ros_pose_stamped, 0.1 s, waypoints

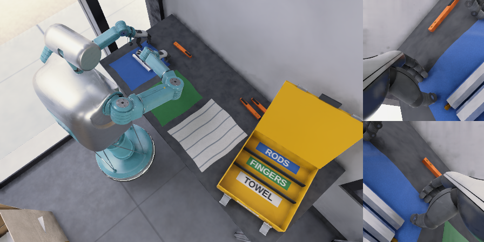R 541 -19 17, 0 0 -100, 100 -7 0, 40, tips 15 20 124, 21 74 125, 4 75 125. L 580 176 16, 1 0 -100, -95 31 -1, 40, tips 15 -19 124, 21 -74 125, 4 -74 125. Base. Camera -86 -770 1339, 27 28 -92, 64 -77 -4
right_pose: {position: {x: 0.5405, y: -0.0192, z: 0.0171}, orientation: {x: -0.733, y: -0.680, z: 0.001, w: 0.000}}
right_gripper: {position: 0.0400}
right_thumb: {thumb_x: 0.0154, thumb_y: 0.0195, thumb_z: 0.1241}
right_index: {index_x: 0.0213, index_y: 0.0743, index_z: 0.1252}
right_middle: {middle_x: 0.0043, middle_y: 0.0746, middle_z: 0.1247}
left_pose: {position: {x: 0.5799, y: 0.1756, z: 0.0162}, orientation: {x: -0.587, y: 0.809, z: -0.002, w: 0.003}}
left_gripper: {position: 0.0398}
left_thumb: {thumb_x: 0.0153, thumb_y: -0.0194, thumb_z: 0.1245}
left_index: {index_x: 0.0210, index_y: -0.0740, index_z: 0.1254}
left_middle: {middle_x: 0.0038, middle_y: -0.0743, middle_z: 0.1255}
base: {forward: 0.0000, left: 0.0000, turn_left: 0.000}

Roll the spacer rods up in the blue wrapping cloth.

right_pose: {position: {x: 0.5405, y: -0.0192, z: 0.0111}, orientation: {x: -0.734, y: -0.679, z: 0.001, w: -0.004}}
right_gripper: {position: 0.0397}
right_thumb: {thumb_x: 0.0156, thumb_y: 0.0192, thumb_z: 0.1241}
right_index: {index_x: 0.0213, index_y: 0.0744, index_z: 0.1251}
right_middle: {middle_x: 0.0043, middle_y: 0.0747, middle_z: 0.1246}
left_pose: {position: {x: 0.5799, y: 0.1756, z: 0.0122}, orientation: {x: -0.587, y: 0.809, z: -0.002, w: 0.003}}
left_thumb: {thumb_x: 0.0155, thumb_y: -0.0191, thumb_z: 0.1245}
left_index: {index_x: 0.0210, index_y: -0.0741, index_z: 0.1253}
left_middle: {middle_x: 0.0039, middle_y: -0.0743, middle_z: 0.1254}
base: {forward: 0.0002, left: -0.0001, turn_left: 0.000}
